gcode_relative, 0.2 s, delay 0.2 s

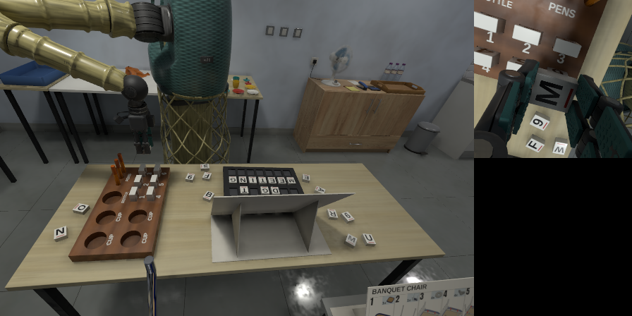R 406 -324 194, 0 -1 -100, -95 31 -1, 41. Base. Camera 1206 -333 705, -71 38 -59, 41 91 9

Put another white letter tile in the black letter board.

G91 G1 X10.9 Y39.9 Z-7.2 A0.1 B0.3 C-0.1 S31.4
